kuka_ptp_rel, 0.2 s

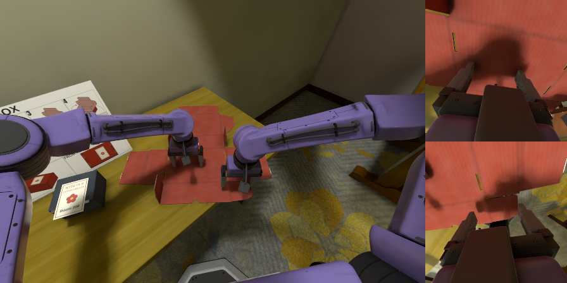R joints 131 41 45 128 -54 -69 96, 388 -144 46, 1 4 -100, -13 -99 -4, 94. L joints 111 12 56 86 -43 -76 75, 515 23 21, 0 0 -100, -13 -99 0, 94. Torso joints 635. Base. Camera 127 -14 569, 66 -11 -75, -16 -99 0

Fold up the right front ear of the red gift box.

R: PTP_REL {A1 0.49, A2 0.46, A3 -0.24, A4 0.59, A5 0.01, A6 -0.13, A7 0.11}
L: PTP_REL {A1 0.01, A2 -0.05, A3 -0.01, A4 -0.03, A5 0.03, A6 -0.02, A7 0.02}
